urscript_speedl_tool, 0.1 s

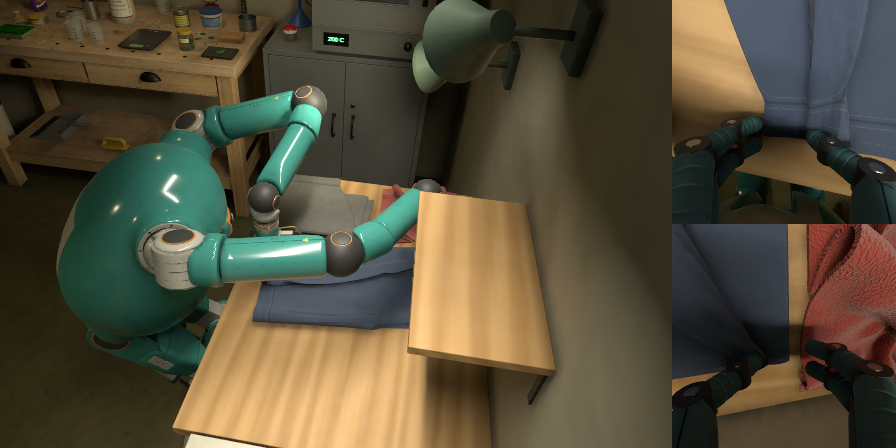R 298 947 997, 26 93 26, -3 -26 97, 42, tips 0 -30 146, 12 29 147, -12 29 147. L -147 950 905, 0 100 5, 0 5 -100, 42, tips 0 30 146, 12 -29 147, -12 -29 147. Base. Camera 1783, 2 66 75, 100 -3 0

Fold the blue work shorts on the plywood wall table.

speedl(in_tool([0.000, 0.004, -0.021, 0.03, 0.05, -0.09]), a=5) # right
rq_move(170) # right
set_thumb([0.000, 0.000, 0.000]) # right
set_index([0.000, 0.000, 0.000]) # right
set_middle([0.000, 0.000, 0.000]) # right
speedl(in_tool([0.000, -0.001, -0.015, 0.00, 0.00, -0.04]), a=5) # left
rq_move(170) # left
set_thumb([0.000, 0.000, 0.000]) # left
set_index([0.000, 0.000, 0.000]) # left
set_middle([0.000, 0.000, 0.000]) # left
set_base([0.000, 0.000, 0.00])
